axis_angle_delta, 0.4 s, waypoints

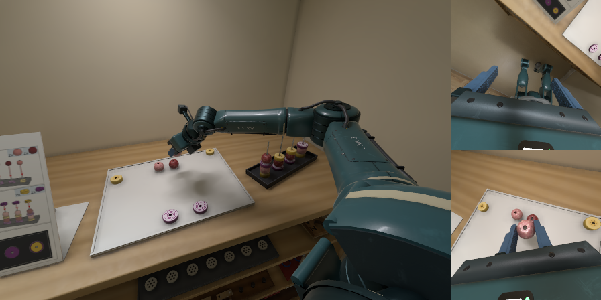R 630 -296 110, 70 15 -70, 21 -98 0, 33. L 376 181 323, 0 0 -100, 0 -100 0, 110. Base. Head -41 31. Camera 97 -59 447, 65 -56 -51, -66 -76 0

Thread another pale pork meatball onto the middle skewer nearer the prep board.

right position: -6.8 -7.4 3.0; rotation: 0.01 0.07 -1.00 5.5; gripper: 2.9
left position: 0.0 0.0 0.0; rotation: 0.68 -0.73 0.03 0.1
head: 0.1 0.0
